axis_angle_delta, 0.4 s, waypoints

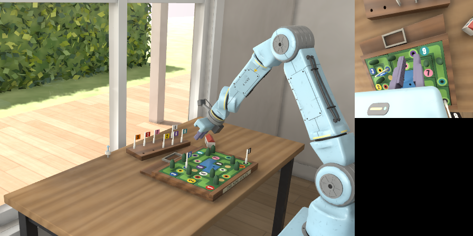R 604 -130 885, 55 5 -84, -4 -99 -9, 18. Base. Camera -131 1047 1407, 56 -77 -31, -80 -60 5

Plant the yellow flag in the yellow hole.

position: 12.3 2.5 -2.5; rotation: -0.53 -0.18 -0.83 9.9
base: 0.0 0.0 0.0
